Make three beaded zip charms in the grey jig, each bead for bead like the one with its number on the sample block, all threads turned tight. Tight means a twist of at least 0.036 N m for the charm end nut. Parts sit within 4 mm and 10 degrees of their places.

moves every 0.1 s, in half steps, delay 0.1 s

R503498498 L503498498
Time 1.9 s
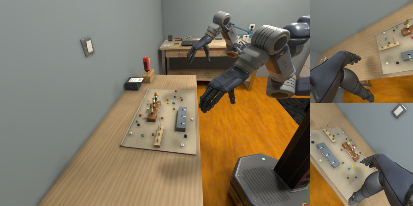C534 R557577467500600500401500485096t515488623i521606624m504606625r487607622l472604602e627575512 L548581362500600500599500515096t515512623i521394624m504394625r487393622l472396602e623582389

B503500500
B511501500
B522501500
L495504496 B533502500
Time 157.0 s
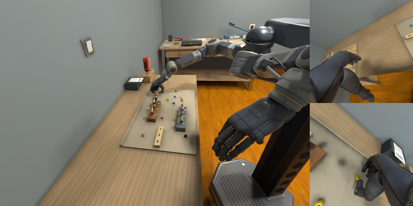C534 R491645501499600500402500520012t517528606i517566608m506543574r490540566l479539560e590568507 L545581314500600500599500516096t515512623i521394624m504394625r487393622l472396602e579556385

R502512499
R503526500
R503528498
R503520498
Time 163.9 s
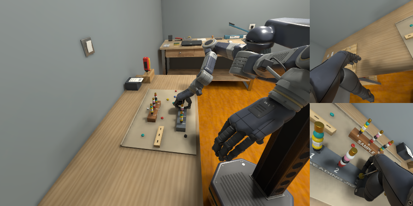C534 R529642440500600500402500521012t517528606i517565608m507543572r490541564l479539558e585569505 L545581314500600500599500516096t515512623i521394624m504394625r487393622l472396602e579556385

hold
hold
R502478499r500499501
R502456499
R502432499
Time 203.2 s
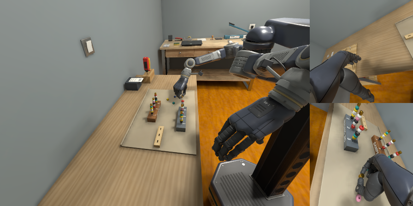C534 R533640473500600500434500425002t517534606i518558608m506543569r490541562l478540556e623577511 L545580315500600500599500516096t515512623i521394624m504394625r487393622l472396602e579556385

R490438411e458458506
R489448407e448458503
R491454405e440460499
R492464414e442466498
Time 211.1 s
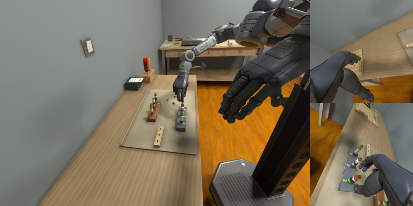C534 R530621440500600500455500411042t515521624i524579626m506578625r490540566l479539559e600550508 L545551315500600500599500516096t515512623i521394624m504394625r487393622l472396602e579526385

R502498499500500500500t500502500i500489500m500495500
Rt500503500i500494500m500495500
Rt500503499i500498499
R503498498500498500500t500502500i500498500m500497500
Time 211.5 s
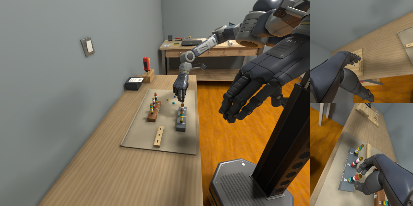C534 R530622440500600500455500411025t515527624i524566626m506567625r490540566l479539559e600550508 L545551315500600500599500516096t515512623i521394624m504394625r487393622l472396602e579526385

R502498496500484500500t500506499i500495499m500497499
R500496497500466500500t501512496i499491498m500494497r500500497l500500498
R499498498500438500500t500499500i500501500m500500501r500500501l500500501e455512483
R499498498500412500500i500503501m500502501r500500501l500500501
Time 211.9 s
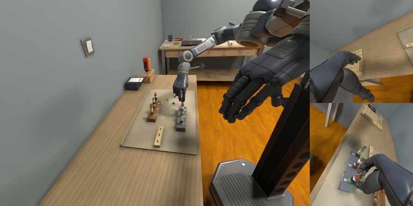C534 R530621440500600500467500406013t515534623i523561625m506563624r490540565l478539559e598552507 L545551315500600500599500516096t515512623i521394624m504394625r487393622l472396602e579526385

R500498497498400501500e411502463
R500500497498398501500
R500498497501398502500e405486448
R502498496501398502500
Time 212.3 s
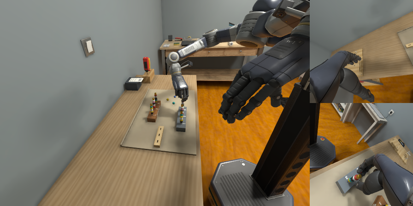C534 R529622440500600500537500407020t515529624i523564626m506564625r490540566l478539560e581553499 L545551315500600500599500516096t515512623i521394624m504394625r487393622l472396602e579526385

R502498496500400500500e418480438
R502498499500400500500
R502498499501398502500e439480440
R502498496501400502500t500504500i500495500m500496500e446474443
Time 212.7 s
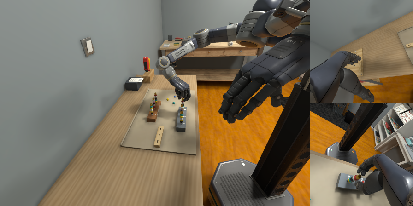C534 R529621440500600499592500460020t515529624i523564626m506564625r490540566l478539560e563549487 L545551314500600500599500516096t515512623i521394624m504394625r487393622l472396602e579526385

R502498496502410499500t500505500m500495500
R503500498502430499500i500494500m500495500
R503500498500484500500t500504500i500494500m500495500
R503498500500538500500t500503500i500494500m500495500e508504511
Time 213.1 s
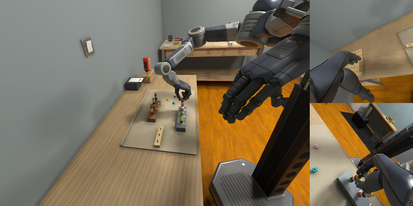C534 R529621439500600500597499526011t515533624i523559626m506560625r490540566l478539560e555545477 L545551314500600500599500516096t515512623i521394624m504394625r487393622l472396602e579526385

R502500503501576502500t500501500m500495500
R502500503501600502500t500499500i500499499m500495500e542522548
R503498500498608501500t501503499i500497498m500499499
R503498500498608501500t501508498i499495499m500499499r500500499l501500499e567524562
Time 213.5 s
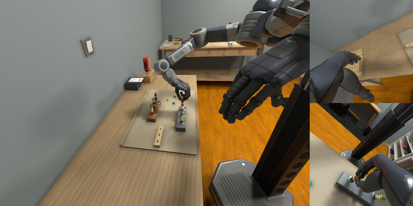C534 R529621440500600501597500476007t514533625i524555626m506555626r490540566l478539560e560547484 L545551315500600500599500516096t515512623i521394624m504394625r487393622l472396602e579526385

R503498500500608500500t502513496i499493498m500497497r500500497l501500497
R504498499500610500500m499495498e588518560
R504498499500610500500t502512496i498493497r500500497l501500497
R504498499500608500500t502511497r500500497l501501498e597508548
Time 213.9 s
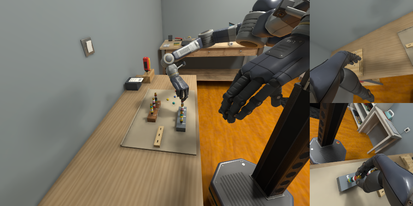C534 R529622440500600501547501412004t514536624i525554626m506555625r490540564l479539557e578552498 L545551315500600500599500516096t515512623i521394624m504394625r487393622l472396602e579526385

R506498498498604501500l501501498
R504498499501598502500r500500497l500500498e575482532
R503498498500586500500e542454524
R502498496500570500500r500501497l500500498
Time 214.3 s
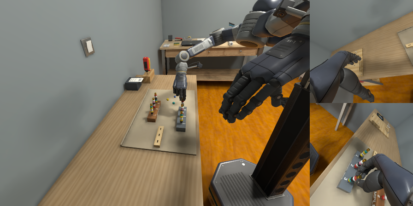C534 R530622441500600501470501405003t514536624i524554626m506555625r490540561l479540555e597552507 L545551315500600500599500516096t515512623i521394624m504394625r487393622l472396602e579526385

R502498496500562500500e514472509
R505498496498560501500e530516503
R505498496498562501500r500501498l500501498e541558495
R503498498500564500500
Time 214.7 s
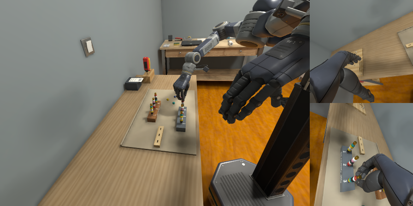C534 R530622440500600500428501431003t514536624i524554626m505555625r490541558l479540553e602546509 L545551314500600500599500516096t515512623i521394624m504394625r487393622l472396602e579526385

R502500499502566499500
R500500497503580500500t503511497r500501499l500501499
R499498498501598502500 L502500496
R499498498501608502500
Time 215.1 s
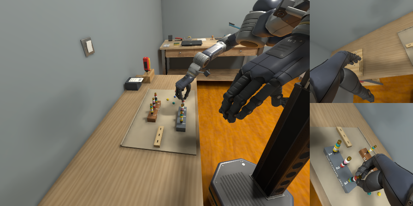C534 R531622440501600500403501477003t514536624i524554626m505555625r490541556l478541551e610567503 L545551315500600500599500516096t515512623i521394624m504394625r487393622l472396602e579526385

R500498497502610499500e450604400
R500500497502604499500
R503502498502592499500t502509497r499501500e438554411
R506502498503564498500t501504499i499497499m500498499r500501500
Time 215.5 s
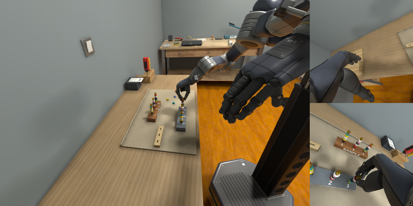C534 R529621439499600499416500554003t514536624i524554626m505555625r490542556l478542551e603590483 L545551314500600500599500516096t515512623i521394624m504394625r487393622l472396602e579526385

R506502498503532498500t500499500i500501500m500501500r500499500
R504500499502512499500t500498500i500502500m500502500r500499500
Rt500497500i500503500m500503500
Rt500496500i500504500m500504500
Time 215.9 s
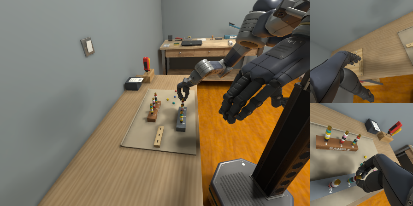C534 R530621439500600500437500578007t514534624i524556626m505556625r490542556l478542551e596594475 L545551314500600500599500516096t515512623i521394624m504394625r487393622l472396602e579526385

Rt501496500i500507500m500506500r500500503l500499503
Rt501499500i500505500r500499503
Rt501500500m501503500r500499507l501498506
Rl501499503
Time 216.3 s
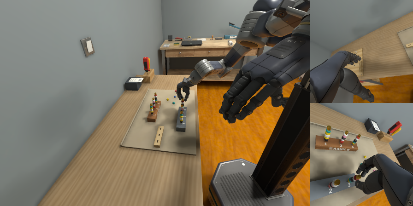C534 R530621439500600500437500578017t514530624i524562626m505562625r490541558l478541553e596594474 L545551314500600500599500516096t515512623i521394624m504394625r487393622l472396602e579526385

R502500499500494500500
R503500498500482503500r500500502l500500502
R503500498500462503500r500500502
R503500500501430502500r500500502e545462569
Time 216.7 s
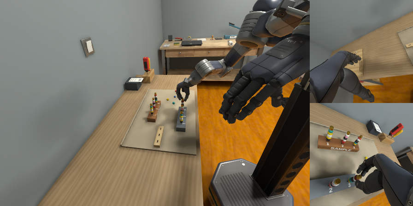C534 R530622439499600500432500574017t515531624i524563626m506563625r490540564l479540556e598594476 L545551314500600500599500516096t515512623i521394624m504394625r487393622l472396602e579526385

R503500500501406502500r500500502l500500502
R506500501500398500500e552414598
R506498501500398500500
R504498499500400500500l501499501
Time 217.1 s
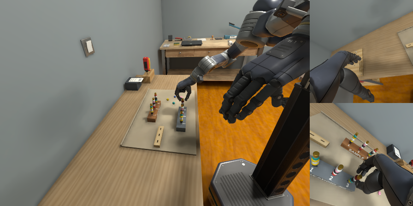C534 R530622439499600501402499518017t515531624i524563626m506563625r490540566l478540559e608581494 L545551314500600500599500516096t515512623i521394624m504394625r487393622l472396602e579526385

R502498499500404500500
R499496498498422501500e461370548
R499496498498440501500
R500496500500448500500
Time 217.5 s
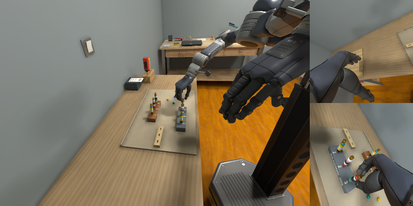C534 R531622440499600501413500451017t515531624i524563626m506563625r490540566l479539560e606554508 L545551315500600500599500516096t515512623i521394624m504394625r487393622l472396602e579526385

R498496501500448500500
R498498501500448500500e483494497
R499498498498446501500e507558493
R502498496498444501500e505576486
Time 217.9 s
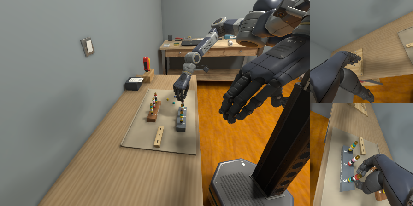C534 R530622440499600501438500421017t515531624i524563626m506563625r490540566l479539560e598541509 L545551314500600500599500516096t515512623i521394624m504394625r487393622l472396602e579526385

R503496498501436502500
R503498498503416500500
R500500497500402500500
R499500496500398500500e406502459
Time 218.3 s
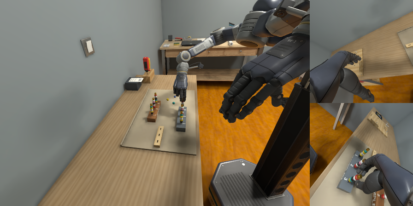C534 R530622440499600501486500401017t515531624i524563626m506563625r490540566l479539560e594553506 L545551315500600500599500516096t515512623i521394624m504394625r487393622l472396602e579526385

R500498497503396500500
R500498497503396500500e404480446
R500498497501396502500
R502498499501398502500e415468438
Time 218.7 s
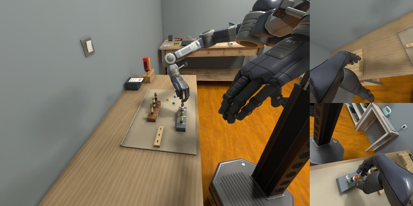C534 R529622440499600500560501420017t515531624i524563626m506563625r490540566l479539560e574552496 L545551314500600500599500516096t515512623i521394624m504394625r487393622l472396602e579526385

R503498498503398500500
R502498496503398500500e436474435
R502500496502404499500t500505500i500494500m500495500
R503498498500414500500e463480455
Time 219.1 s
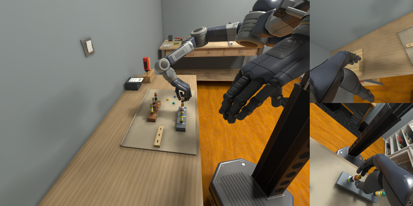C534 R529622439499600500597501477017t515531624i524563626m506563625r490540566l479539560e559545483 L545551314500600500599500516096t515512623i521394624m504394625r487393622l472396602e579526385

R503500498501448502500t500505500i500493499m500495500
R503498500501504502500t500505500i499493499m500495500
R503498500500554500500t501500500i499498500m500495500
R501500502499588498500m500494500e531520536
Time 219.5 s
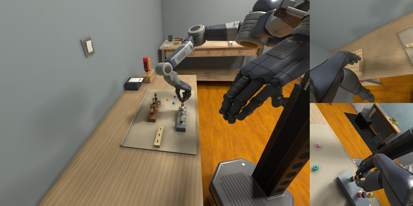C534 R529622439499600500598501521007t515535625i524556626m507557626r490540566l479539560e555543478 L545551314500600500599500516096t515512623i521394624m504394625r487393622l472396602e579526385

R501500502498604501500t501506498i499497499m500499499r500500499l500500499
R504498502498610501500t501512497i499495498m499499498r500500497l500500498e563524563
R506498501497610500500t501515495i499493497m499498497l501500497
R504498499497608500500t501513496m499495497r500500497e582518562
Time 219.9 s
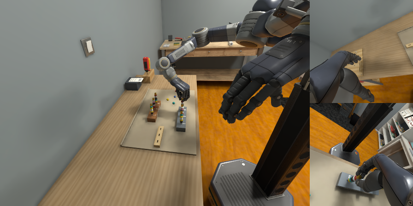C534 R529622440499600500586501449005t515535625i524556626m506556626r490540565l479539559e565548489 L545551314500600500599500516096t515512623i521394624m504394625r487393622l472396602e579526385

R504498499500608500500r500500497l501501497
R504498499500608500500t502511497r500500497e595510552
R503496498498606501500r500500497l500500498e592500545
R504498499498602501500r500500497l500500498
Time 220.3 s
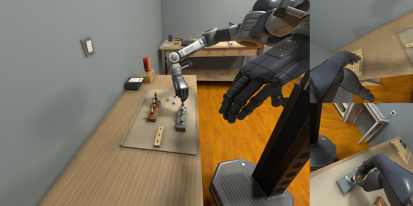C534 R530622440499600500520501402003t514537624i524555625m506555625r490540561l479540555e585551502 L545551314500600500599500516096t515512623i521394624m504394625r487393622l472396602e579526385

R504498499500594500500e562474527
R503498498500576500500r500501497l500501498e529452519
R503498498498560501500e505444511
R503500498498554501500t503510497m500496499l500501498e503458508
